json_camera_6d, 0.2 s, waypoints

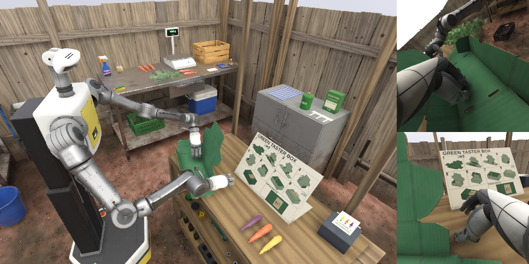R 134 261 1231, 19 18 97, 97 -18 -16, 57, tips 13 14 134, 25 88 135, 6 88 135, -12 88 131. L -28 150 1414, 2 88 48, -18 -47 86, 12, tips 16 -36 133, 24 -65 135, 7 -65 135, -12 -66 131. Base. Camera 1822, 0 -82 -57
{"right": {"position": [0.134, 0.261, 1.231], "rotation": [-0.148, -0.967, 0.208, 0.970, -0.183, -0.158], "gripper": 0.057, "thumb": [0.013, 0.014, 0.134], "index": [0.025, 0.088, 0.135], "middle": [0.006, 0.088, 0.135], "ring": [-0.012, 0.088, 0.131]}, "left": {"position": [-0.028, 0.150, 1.414], "rotation": [-0.983, 0.106, -0.149, -0.182, -0.468, 0.865], "gripper": 0.012, "thumb": [0.016, -0.036, 0.133], "index": [0.024, -0.065, 0.135], "middle": [0.007, -0.065, 0.135], "ring": [-0.012, -0.066, 0.131]}, "base": [0.000, 0.000, 0.000]}

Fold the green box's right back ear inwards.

{"right": {"position": [0.134, 0.261, 1.233], "rotation": [-0.147, -0.967, 0.210, 0.971, -0.182, -0.158], "gripper": 0.058, "thumb": [0.013, 0.015, 0.133], "index": [0.025, 0.087, 0.135], "middle": [0.006, 0.089, 0.135], "ring": [-0.012, 0.089, 0.131]}, "left": {"position": [-0.029, 0.161, 1.421], "rotation": [-0.983, 0.101, -0.152, -0.181, -0.458, 0.870], "gripper": 0.020, "thumb": [0.015, -0.029, 0.136], "index": [0.024, -0.065, 0.135], "middle": [0.007, -0.065, 0.134], "ring": [-0.012, -0.066, 0.131]}, "base": [0.001, 0.000, 0.000]}
